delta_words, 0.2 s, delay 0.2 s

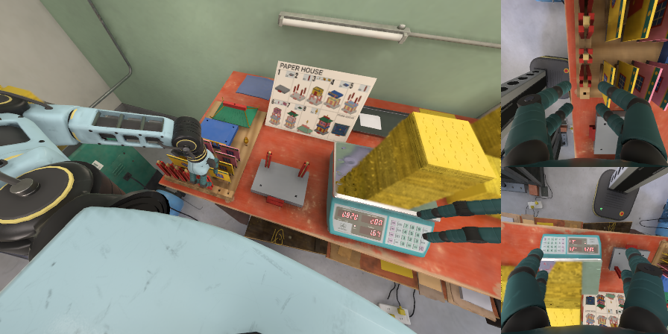R 361 286 40, 0 100 0, -98 0 22, 112, tips 19 -66 131, 19 66 131, -19 66 131, -19 -66 131. L -154 535 272, 0 100 0, 32 0 95, 36, tips 19 26 131, 19 -26 131, -19 -25 131, -19 25 131. Base. Head 25 60. Camera 1482, 0 87 50, 100 0 0

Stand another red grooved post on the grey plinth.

R right 0t500500500i500500500m500500500r500500500 L right 1 down 14 close 17t500489500i500513499m500511500r500489500 B500500500
